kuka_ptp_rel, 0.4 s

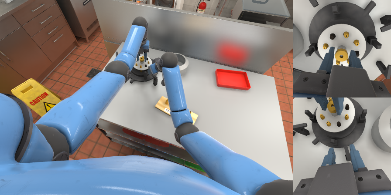R joints -26 30 93 7 -89 -10, 629 86 1025, 45 35 -82, 62 -78 0, 39. L joints -3 61 39 0 -100 -169, 732 181 1007, 0 0 -100, -13 99 0, 39. Torso joints 696. Base. Camera 97 14 1606, 50 11 -86, 21 -98 0

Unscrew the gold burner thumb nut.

R: PTP_REL {A1 -0.03, A2 0.04, A3 -0.10, A4 -0.03, A5 0.04, A6 0.02}
L: PTP_REL {A1 -0.05, A2 0.31, A3 -0.71, A4 -0.16, A5 0.34, A6 10.94}
L: GRIP(19.9)
